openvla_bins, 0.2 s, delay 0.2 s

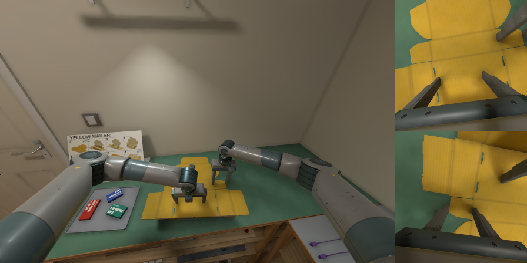R 133 306 791, -6 86 51, -100 -4 -6, 72. L -39 363 692, 0 70 71, 100 -1 2, 128. Base. Camera 685, 0 -86 -52

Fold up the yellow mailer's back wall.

131 120 123 122 109 155 139 128 128 128 128 128 128 255 128 128 128
